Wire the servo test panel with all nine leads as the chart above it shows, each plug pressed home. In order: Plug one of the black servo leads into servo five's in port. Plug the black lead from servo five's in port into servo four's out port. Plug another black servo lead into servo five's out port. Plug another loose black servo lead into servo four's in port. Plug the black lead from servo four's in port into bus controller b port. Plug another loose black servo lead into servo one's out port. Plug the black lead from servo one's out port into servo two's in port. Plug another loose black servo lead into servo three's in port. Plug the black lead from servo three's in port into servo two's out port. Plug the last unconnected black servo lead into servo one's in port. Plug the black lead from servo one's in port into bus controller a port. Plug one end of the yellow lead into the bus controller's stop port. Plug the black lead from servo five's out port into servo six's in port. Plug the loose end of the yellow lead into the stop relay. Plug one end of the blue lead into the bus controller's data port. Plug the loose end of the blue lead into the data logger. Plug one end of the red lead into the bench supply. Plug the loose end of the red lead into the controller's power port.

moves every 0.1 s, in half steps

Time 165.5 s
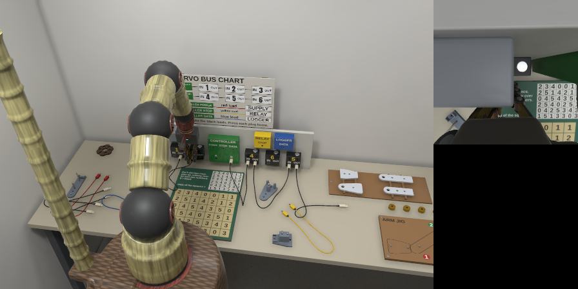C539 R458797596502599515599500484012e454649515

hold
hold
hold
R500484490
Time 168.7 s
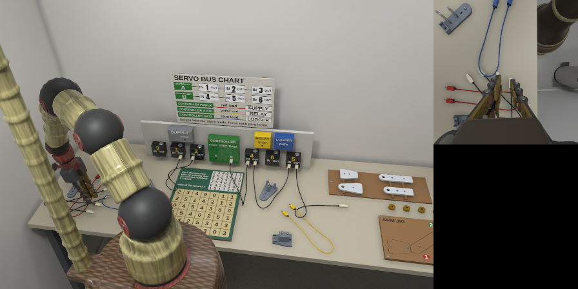C539 R357793538518598497481501402021e388644487

R474526482
R484518489
R491512492
R496506495
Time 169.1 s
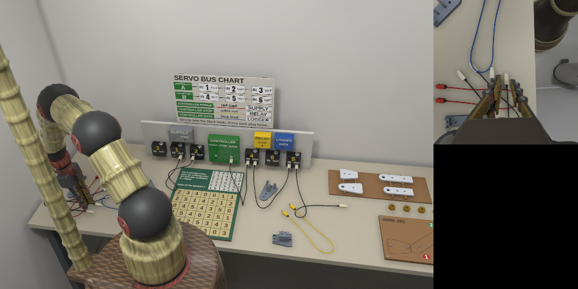C539 R352798536517599496479500402021e385648487

hold
hold
hold
R501514496502498501500
R499532494502496501500
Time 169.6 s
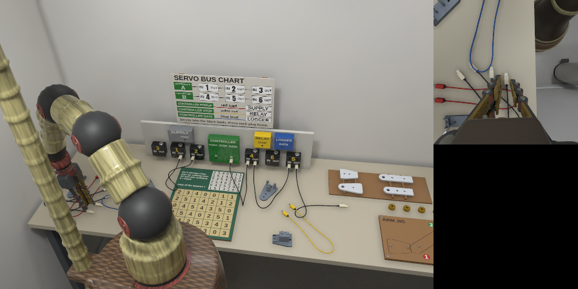C539 R352799536516599497480500402021e385649487

R502540494500496500500
R499530497
R501518498502498501500
R501510498
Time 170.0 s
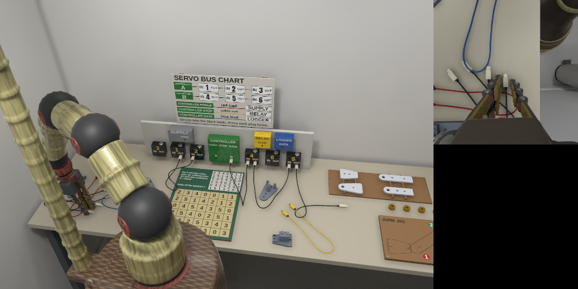C539 R352807536516599497482500402021e383655488

R494504498
R487500498
R486500500
R490500500
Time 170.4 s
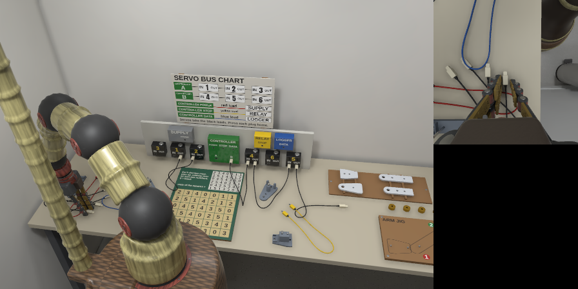C539 R350807536516599498482501402021e382657488

R496500499500500500500
hold
R498500499
hold
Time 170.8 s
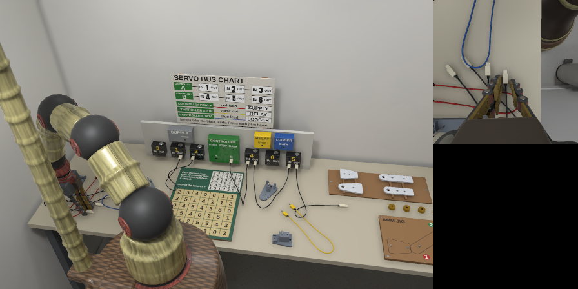C539 R349807536517599498482501402021e382657488

hold
R499500497500500500479
hold
hold
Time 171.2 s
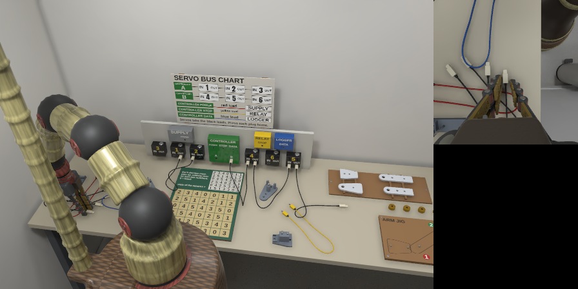C539 R349807536517599498482501402021e382657488

Re494510513
hold
hold
hold
